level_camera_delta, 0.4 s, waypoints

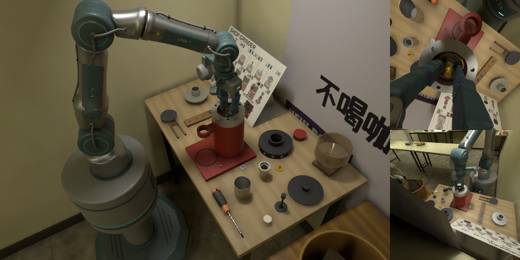R 37 742 807, -2 100 3, -64 -3 77, 28. Base. Camera 980, -7 73 68, 100 10 0

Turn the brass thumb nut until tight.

R496500488499386500500 B500500500
